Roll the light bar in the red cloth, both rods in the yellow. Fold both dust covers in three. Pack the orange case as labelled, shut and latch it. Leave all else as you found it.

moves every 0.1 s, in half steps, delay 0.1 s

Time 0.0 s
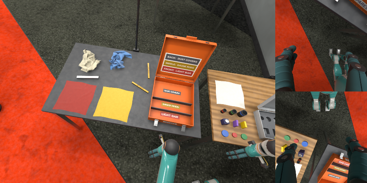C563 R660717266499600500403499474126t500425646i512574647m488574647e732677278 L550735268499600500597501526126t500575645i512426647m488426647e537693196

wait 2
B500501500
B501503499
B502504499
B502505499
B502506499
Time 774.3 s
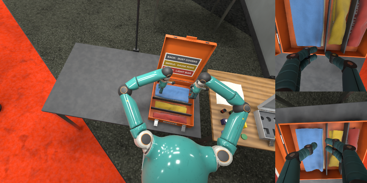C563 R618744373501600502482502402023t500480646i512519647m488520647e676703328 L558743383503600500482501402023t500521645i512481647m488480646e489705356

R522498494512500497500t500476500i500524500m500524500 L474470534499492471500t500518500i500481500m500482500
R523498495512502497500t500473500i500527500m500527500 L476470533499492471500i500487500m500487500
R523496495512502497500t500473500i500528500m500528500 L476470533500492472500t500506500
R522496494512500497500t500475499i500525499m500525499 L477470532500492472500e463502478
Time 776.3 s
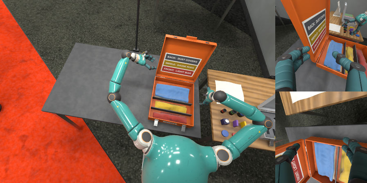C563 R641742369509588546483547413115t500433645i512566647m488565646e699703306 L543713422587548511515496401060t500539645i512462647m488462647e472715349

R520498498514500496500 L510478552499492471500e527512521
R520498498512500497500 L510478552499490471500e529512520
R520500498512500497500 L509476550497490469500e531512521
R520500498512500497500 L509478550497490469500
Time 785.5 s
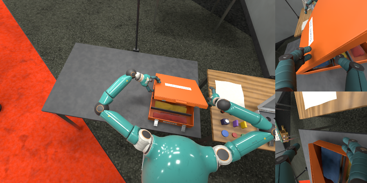C563 R649741368512577563486564425115t500433645i512566647m488565646e706704294 L549730380581558495466540415052t500535645i512467647m488467646e453715328

L500522484511496503500
L501524486511496503500e485494472
L502524485511496503500e488502477
L502524485511496503500e486508476
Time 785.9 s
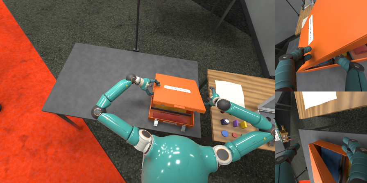C563 R649741368512577563486564425115t500433645i512566647m488565646e706705294 L548735377581559501467546417052t500535645i512467647m488467646e450713323

L502522485513496502500e487510478
L502524485513496502500e487512478
L503526486513496502500e488514479
L503526486512496500500e489528486
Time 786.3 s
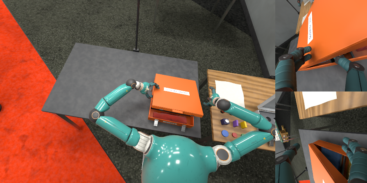C563 R649741368512577563486564425115t500433645i512566647m488565646e706705294 L547741374579560509468554422052t500535645i512467647m488467646e447716317

L502526487511496498500e486550488
L500524488512496500500t500497501e487558489
L501524490513494499500e488562488
L501522490512494500500
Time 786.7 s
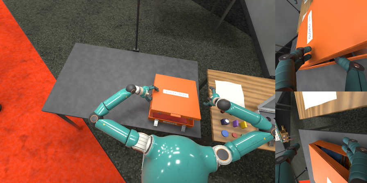C563 R649741368512577563486564425115t500433645i512566647m488565646e706705294 L547746372579559515470561427053t500536646i512467647m488466646e445724315

L500514493506496499500m500500501
hold
Lt500496499
hold
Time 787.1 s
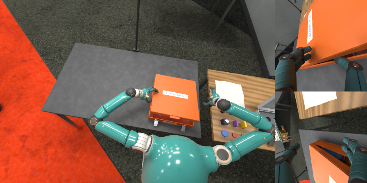C563 R649741368512577563486564425115t500433645i512566647m488565646e706705294 L547749370580557520472564429052t500535646i512467647m488465647e443732313

hold
L498502501500498500500
L497506502t500497499
L496506500500496500500
L496506500500496500500m500502499
L494508501502496499500
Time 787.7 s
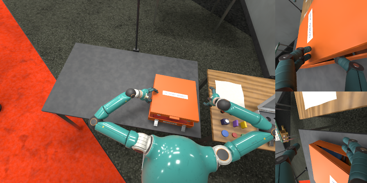C563 R649741368512577563486564425115t500433645i512566647m488565646e706705294 L547750371580557521473565429052t500535646i512467647m488465647e443733312

L494508501
L493508500500498500500
L495506499500496500500
L496508500502496499500
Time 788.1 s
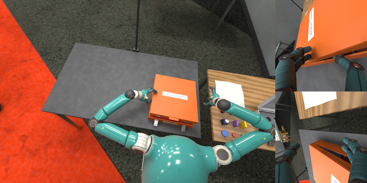C563 R649741368512577563486564425115t500433645i512566647m488565646e706705294 L545752371580556524475566430052t500535645i512467647m488466646e442736310

L496508500m500500501
hold
hold
hold
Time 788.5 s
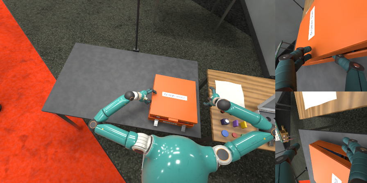C563 R649741368512577563486564425115t500433645i512566647m488565646e706705294 L545754371580555526476567430053t500536646i512467647m488466647e442738309

Lt500496499m500500499
L497502499
L497504499
L500504500m500501500
L500502500
L500502500t500495499
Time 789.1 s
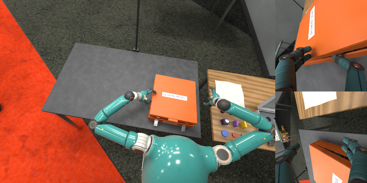C563 R649741368512577563486564425115t500433645i512566647m488565646e706705294 L545755371580555526476567430053t500536645i512467647m488466646e442738309

L500504500
L500504500
hold
L500504500
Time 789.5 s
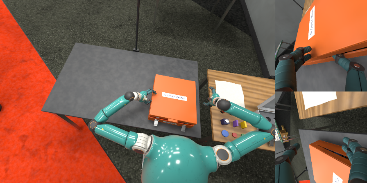C563 R649741368512577563486564425115t500433645i512566647m488565646e706705294 L545756371580555526476568430053t500536645i512467647m488466646e442739308

L500506500t500495500
L500500500500500500500
Lm500503500
L501498502498500501500
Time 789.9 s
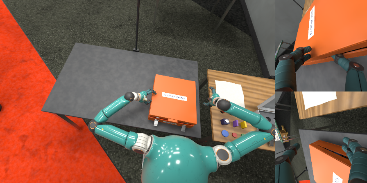C563 R649741368512576563486564425115t500433645i512566647m488565646e706705294 L544756370580554526477568431052t500534645i512467647m488465647e442740308

hold
Lm500503500
hold
Lt500496499
L498500501m500503500
L496500500
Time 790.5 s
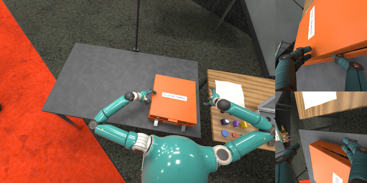C563 R649741368512577563486564425115t500433645i512566647m488565646e706705294 L544756371580554526476568431052t500535646i512467647m488465647e442739308

L494500501m500504500
L492500502t500497500
L490500503
L490502503
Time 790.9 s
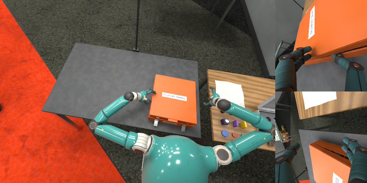C563 R649741368512577563486564425115t500433645i512566647m488565646e706705294 L544756371580554526477568430051t500534646i512467647m488466647e442740308

L492502502
L492504502
hold
L494504501t500499499
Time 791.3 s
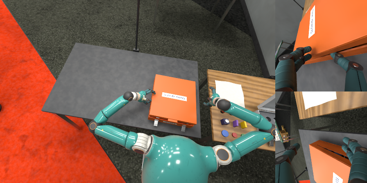C563 R649741368512576563486564425115t500433645i512566647m488565646e706705294 L543756371580554526477568430050t500533646i512467647m488466647e442741307

L494506501
L492506502t500500499
L494506501
L497506499t500501500m500501500
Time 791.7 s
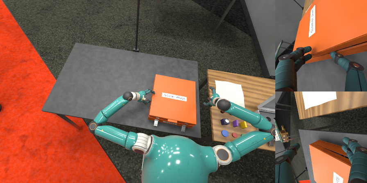C563 R649741368512577563486564425115t500433645i512566647m488565646e706705294 L541757371580555526477568430050t500534645i512467647m488468647e442742307

Lm500498500
L500504500
L500504500t500501501
L500506500t500502501
Lm500499500
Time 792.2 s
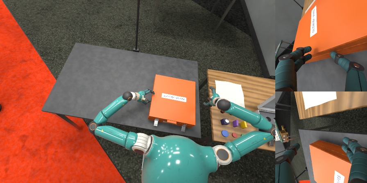C563 R649741368512576563486564425115t500433645i512566647m488565646e706705294 L541757371580555526476567430049t500533645i512467647m488467647e442742306

L500506500t500503501
Lt500504501
L503508501t500505501
L503508501
L503510501t500506501
L501512502t500507502
Lt500508502
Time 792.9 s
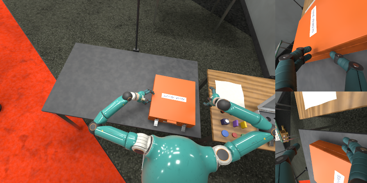C563 R649741368512576563486564425115t500433645i512566647m488565646e706705294 L541758371580555526476567430048t500532645i512467647m488466647e442742306

L498512501t500509502
L498512501t500510502
Lt500505501
Lt500498499
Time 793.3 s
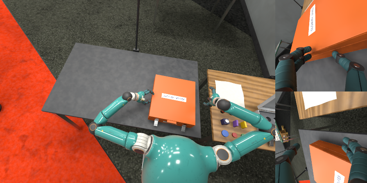C563 R649741368512577563486564425115t500433645i512566647m488565646e706705294 L541759371580555525476567430056t500540647i512467647m488466647e442743306

Lt500496499
Lt500496499
Lt500502500i500495500m500495500
L493498500t500512500i500487500m500487500
L487496501t500520500i500479500m500479500
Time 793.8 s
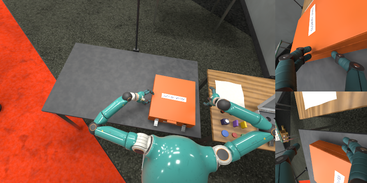C563 R649741368512577563486564425115t500433645i512566647m488565646e706705294 L541759371580555526476567430054t500536646i512466647m488466647e442744305

L484494500t500523500i500474500m500475500
L484494500498498501500t500519500i500479500m500479500
L487492501495494499500t500513499
L487488501489488497500
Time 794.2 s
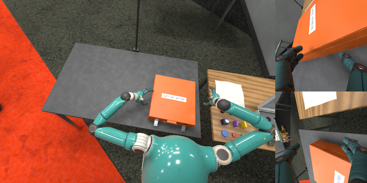C563 R649741368512577563486564425115t500433645i512566647m488565646e706705294 L537758371579555526476567430104t500560646i512440647m488440647e441745304

L487488501486484497500
L488486500485482495500t500501500
L488486500487484494500
L488486500488484496500
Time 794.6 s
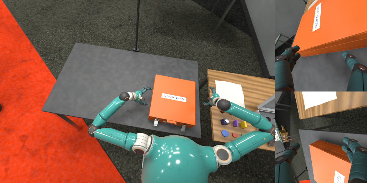C563 R649741368512577563486564425115t500433645i512566647m488565646e706705294 L535756372578555529486561422115t500567645i512435647m488435647e440744302

L493492500492490498500
hold
hold
hold
B495500500
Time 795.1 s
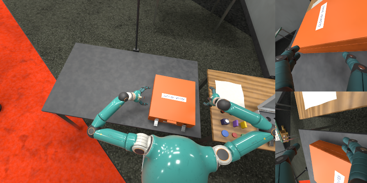C563 R649741368512577563486564425115t500433645i512566647m488565646e706705294 L533754372577556532493556417115t500567646i512435647m488435647e440743300

B486501500
B474503501
B463504501
B453504501
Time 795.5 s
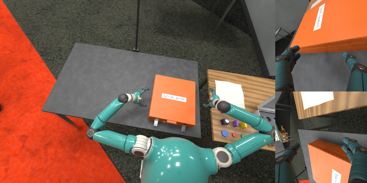C563 R648741364512577563486564425115t500433645i512566647m488565646e705705289 L532754367577556531493556417115t500567646i512435647m488435647e438743295

B446504501
B440505502
B436506502
B433506502
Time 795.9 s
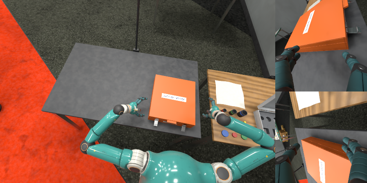C563 R641741342512577563486564425115t500433645i512566647m488565646e698705268 L525754345577556532494556417115t500567646i512435647m488435647e432743273

B433506502
B435506502
B439505502
B444505501
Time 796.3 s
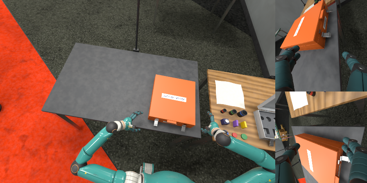C563 R632741314512576563486564425115t500433645i512566647m488565646e690705241 L516754316577556533494556418115t500567646i512435647m488435647e424743244

B451504501
B459504501
B469503501
B481502500
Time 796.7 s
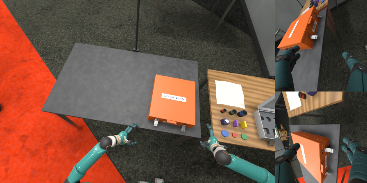C563 R626741293511576564487565425115t500433645i512566647m488565646e684705220 L509753295576555533495556418115t500567646i512435647m488435647e418743223

B492500500
hold
hold
hold
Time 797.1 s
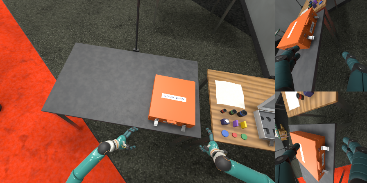C563 R625741289511576563487564425115t500433645i512566647m488565646e683705215 L508754290576556533495556417115t500567646i512435647m488435647e416743218

hold
hold
hold
R491506505503500501500 L517498509508500509500
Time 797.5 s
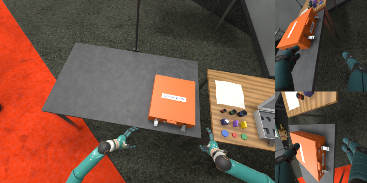C563 R624741289511577563487564425115t500433645i512566647m488565646e683705216 L508754291576556533495556417115t500567646i512435647m488435647e416743218

R484510508504500500500 L535498519518502517500
R480514510506500499500 L542498524521502523500
R481514511506500499500 L542498524520500521500
R480512510506502499500 L541498522521500520500
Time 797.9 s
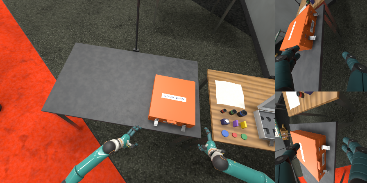C563 R622743290512575566487567427115t500433645i512566647m488565646e682706219 L514754294571560538487563423115t500567646i512435647m488435647e417733224

R482512509506502499500 L541498522522502522500
R480512510506500499500 L541496522522502522500
R483512510506500499500 L542496524521500520500
R481512511507500500500 L541498522520500521500
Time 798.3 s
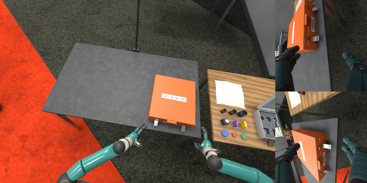C563 R618745293513572569487570430115t500433645i512566647m488565646e679707224 L522753299561564547476572434115t500567646i512435647m488435647e424708232

R481512511507500500500 L543500521521502523500
R479514512506500499500 L546500521521502520500
R477518516506502499500 L546504521520500518500
R475522520509502499500 L547508523515492510500
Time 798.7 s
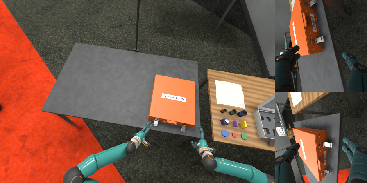C563 R613748295514568572487574433115t500433645i512566647m488565646e675710231 L532753305550565558463576447115t500567646i512435647m488435647e445683240

R473526525512500497500 L549510524512484500500e552506555
R469528530514500496500 L551514526510480494500e548524560
R467532534514500496500 L551518526509480492500e551532561
R469532533515500498500 L552518525509480492500e555536560
